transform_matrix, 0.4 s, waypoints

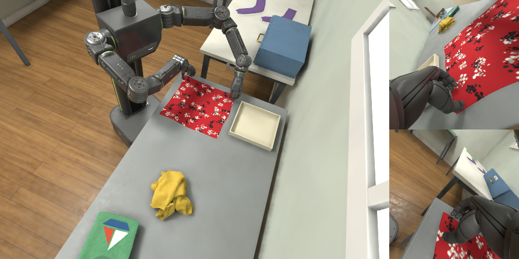R 296 185 826, 0 0 -100, -21 98 0, 39, tips 13 12 105, 17 63 105, 4 65 105, -10 64 102, -23 66 92. L 572 299 824, 0 0 -100, -56 83 0, 32, tips 12 -17 104, 17 -62 105, 4 -62 105, -10 -62 102, -24 -64 92. Base. Camera 1001 -535 1797, -33 43 -84, 68 73 10
right matrix: -0.978 -0.207 -0.004 0.296 -0.207 0.978 0.002 0.185 0.004 0.003 -1.000 0.826; gripper: 0.039; thumb: 0.013 0.012 0.105; index: 0.017 0.063 0.105; middle: 0.004 0.065 0.105; ring: -0.010 0.064 0.102; little: -0.023 0.066 0.092
left matrix: -0.831 -0.556 -0.002 0.572 -0.556 0.831 0.001 0.299 0.001 0.002 -1.000 0.824; gripper: 0.032; thumb: 0.012 -0.017 0.104; index: 0.017 -0.062 0.105; middle: 0.004 -0.062 0.105; ring: -0.010 -0.062 0.102; little: -0.024 -0.064 0.092
base: 0.000 0.000 0.000

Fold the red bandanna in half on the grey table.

right matrix: -0.978 -0.207 -0.003 0.295 -0.207 0.978 0.002 0.187 0.003 0.003 -1.000 0.821; gripper: 0.022; thumb: 0.014 0.028 0.103; index: 0.017 0.055 0.104; middle: 0.004 0.059 0.104; ring: -0.010 0.063 0.102; little: -0.023 0.064 0.092
left matrix: -0.831 -0.556 -0.002 0.572 -0.556 0.831 0.003 0.299 0.000 0.003 -1.000 0.820; thumb: 0.013 -0.017 0.104; ring: -0.010 -0.063 0.102; little: -0.023 -0.064 0.092
